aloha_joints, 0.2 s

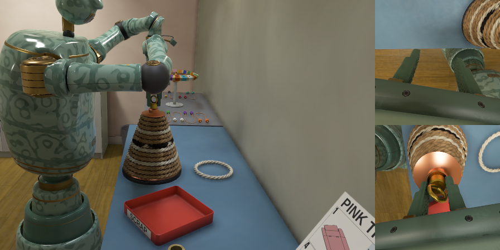R joints 100 5 -78 103 -131 126 127, 375 45 287, 1 1 -100, 95 30 1, 28. L joints 146 65 -112 126 159 -119 89, 357 282 369, 1 0 -100, -19 -98 0, 58. Torso joints 302. Base. Camera 438 -1167 598, 6 95 -31, 100 -4 6
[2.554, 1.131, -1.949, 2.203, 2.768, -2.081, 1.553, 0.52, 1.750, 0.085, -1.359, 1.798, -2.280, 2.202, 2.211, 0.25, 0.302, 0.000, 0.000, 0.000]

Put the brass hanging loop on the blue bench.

[2.555, 1.131, -1.949, 2.204, 2.769, -2.081, 1.554, 0.52, 1.808, 0.092, -1.415, 1.793, -2.178, 2.116, 1.792, 0.15, 0.302, 0.000, 0.000, 0.000]
